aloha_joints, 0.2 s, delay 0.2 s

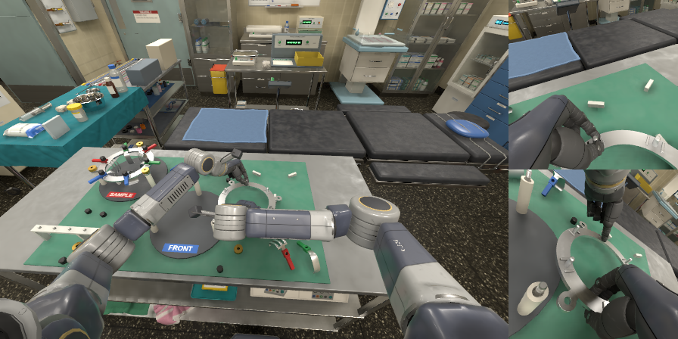R joints 1 67 -90 93 30 -98 99, 446 62 50, 0 0 -100, 99 -17 0, 0, tips 15 43 122, 25 54 123, 6 51 122, -10 42 56, -22 42 51. L joints 30 56 -65 72 56 -56 36, 627 66 63, -8 -49 -87, -100 6 6, 0, tips 16 -39 124, 16 -56 126, 7 -45 63, -10 -42 56, -22 -42 51. Torso joints 590. Base. Camera 118 6 607, 73 4 -68, 6 -100 0
[0.529, 0.969, -1.131, 1.255, 0.975, -0.983, 0.635, 0.00, 0.016, -0.039, 0.124, 0.016, -0.056, 0.126, 0.007, -0.045, 0.063, -0.010, -0.042, 0.056, -0.022, -0.042, 0.051, 0.010, 1.165, -1.563, 1.622, 0.522, -1.716, 1.719, 0.00, 0.015, 0.043, 0.122, 0.025, 0.054, 0.123, 0.006, 0.051, 0.122, -0.010, 0.042, 0.056, -0.022, 0.042, 0.051, 0.590, 0.000, 0.000, 0.000]

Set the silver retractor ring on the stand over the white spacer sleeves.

[0.565, 0.965, -1.153, 1.324, 0.945, -0.952, 0.656, 0.00, 0.019, -0.064, 0.112, 0.022, -0.028, 0.112, 0.007, -0.045, 0.063, -0.010, -0.042, 0.056, -0.021, -0.041, 0.051, 0.011, 1.170, -1.555, 1.625, 0.529, -1.721, 1.711, 0.00, 0.017, 0.061, 0.114, 0.021, 0.042, 0.119, 0.006, 0.048, 0.121, -0.010, 0.043, 0.056, -0.021, 0.042, 0.051, 0.590, 0.000, 0.000, 0.000]
